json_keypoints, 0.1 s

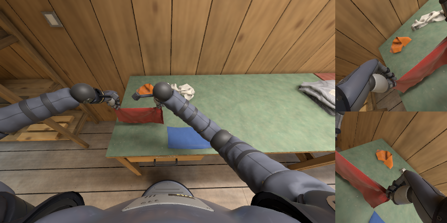R 535 50 980, 0 0 -100, 99 15 0, 0, tips 15 41 124, 21 49 125, 2 49 126, -13 47 121, -28 49 109. L 528 282 980, 0 0 -100, -100 8 0, 0, tips 15 -39 125, 22 -52 126, 3 -49 125, -13 -47 122, -28 -49 109. Base. Head 0 52. Camera 125 0 1453, 62 0 -79, 0 -100 0
{"right": {"points": [535.3, 50.0, 1099.7, 525.4, 48.2, 979.7, 545.2, 51.3, 979.7], "thumb": [14.7, 40.7, 124.5], "index": [21.2, 48.6, 125.1], "middle": [1.8, 48.8, 125.6], "ring": [-12.8, 46.8, 121.5], "little": [-28.1, 48.5, 108.8]}, "left": {"points": [528.5, 281.8, 1100.1, 518.4, 282.8, 980.2, 538.3, 281.2, 980.1], "thumb": [15.2, -39.3, 125.3], "index": [22.3, -52.4, 126.1], "middle": [2.8, -49.1, 125.1], "ring": [-12.7, -47.1, 121.9], "little": [-27.6, -48.9, 109.1]}, "base": [0.0, 0.0, 0.000], "head": [0.000, 0.907]}

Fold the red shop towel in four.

{"right": {"points": [525.8, 50.3, 1087.5, 519.0, 49.5, 967.3, 538.8, 52.6, 967.8], "thumb": [19.8, 74.8, 106.2], "index": [18.6, 28.8, 115.8], "middle": [4.6, 39.7, 120.2], "little": [-28.0, 48.4, 108.7]}, "left": {"points": [518.9, 284.8, 1087.9, 512.0, 284.8, 967.7, 531.9, 283.2, 968.2], "thumb": [19.5, -76.7, 105.9], "index": [18.8, -31.5, 115.9], "middle": [4.7, -40.0, 120.3], "ring": [-12.7, -47.4, 121.9], "little": [-27.8, -49.1, 109.0]}}
